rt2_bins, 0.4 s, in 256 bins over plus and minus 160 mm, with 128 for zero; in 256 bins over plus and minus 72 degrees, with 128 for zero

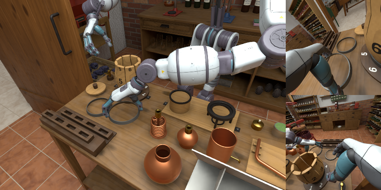R 623 -235 236, -21 58 -79, 96 26 -6, 80, tips 21 8 153, 29 108 154, 6 108 155. L 722 85 57, 3 -2 -100, -87 49 -3, 119, tips 21 21 147, 30 -138 149, 6 -138 149. Base. Camera 996 644 654, -44 -63 -64, -79 61 -6

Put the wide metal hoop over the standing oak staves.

0 128 128 128 128 128 128 84 128 128 128 128 128 128 128 128 128 125 124 204 127 128 134 0 129 128 127 128 127 127 128 128 128 128 128 128
